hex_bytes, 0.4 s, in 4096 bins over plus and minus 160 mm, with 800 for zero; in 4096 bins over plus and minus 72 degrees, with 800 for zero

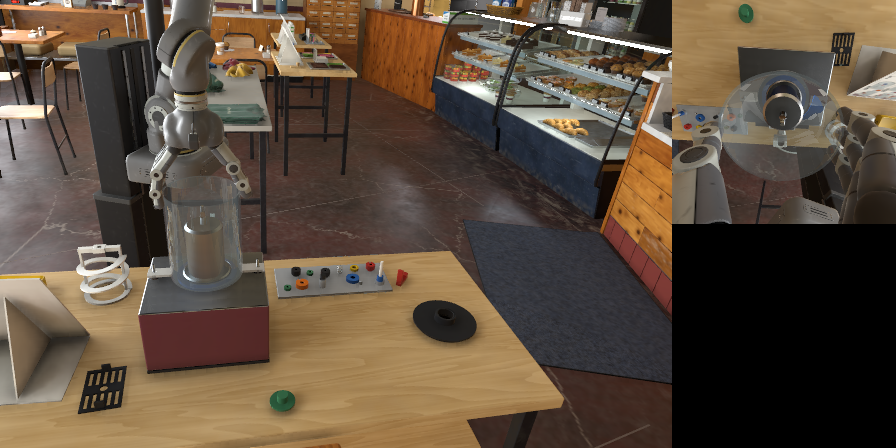R -256 420 912, 1 100 1, -98 1 -20, 152, tips 0 -95 175, 30 77 178, 0 83 179, -30 76 179. Base. Camera 787, 3 47 88, 100 -6 0

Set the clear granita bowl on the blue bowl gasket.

80280181A80080080000080066C77F8008EE7E28009487C68008DF7E8800800800
